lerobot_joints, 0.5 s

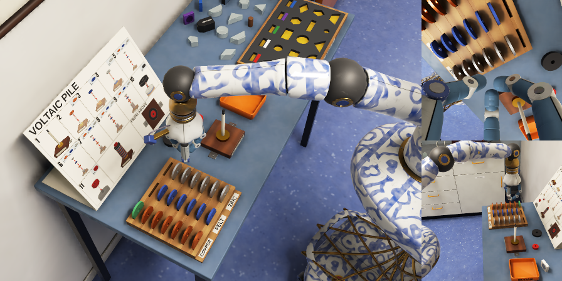R joints -53 57 -18 46 15 78 82, 496 446 173, 0 -1 -100, 74 -68 1, 9, tips 0 -16 145, 10 6 145, -10 6 145. Torso joints 570. Base. Camera -32 865 1171, 42 -40 -82, -69 -72 0
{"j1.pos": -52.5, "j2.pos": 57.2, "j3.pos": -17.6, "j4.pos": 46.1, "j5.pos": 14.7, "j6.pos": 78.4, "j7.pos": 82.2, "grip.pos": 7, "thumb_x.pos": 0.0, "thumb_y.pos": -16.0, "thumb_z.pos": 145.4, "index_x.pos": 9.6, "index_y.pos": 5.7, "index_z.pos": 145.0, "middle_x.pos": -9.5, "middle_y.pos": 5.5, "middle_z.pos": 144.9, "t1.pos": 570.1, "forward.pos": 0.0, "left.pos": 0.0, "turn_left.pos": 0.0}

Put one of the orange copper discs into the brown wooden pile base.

{"j1.pos": -52.6, "j2.pos": 57.1, "j3.pos": -17.6, "j4.pos": 46.4, "j5.pos": 14.7, "j6.pos": 78.2, "j7.pos": 82.1, "grip.pos": 11, "thumb_x.pos": 0.0, "thumb_y.pos": -16.0, "thumb_z.pos": 146.7, "index_x.pos": 13.2, "index_y.pos": 8.0, "index_z.pos": 146.4, "middle_x.pos": -13.2, "middle_y.pos": 7.7, "middle_z.pos": 146.4, "t1.pos": 570.1, "forward.pos": 0.0, "left.pos": 28.7, "turn_left.pos": 0.0}
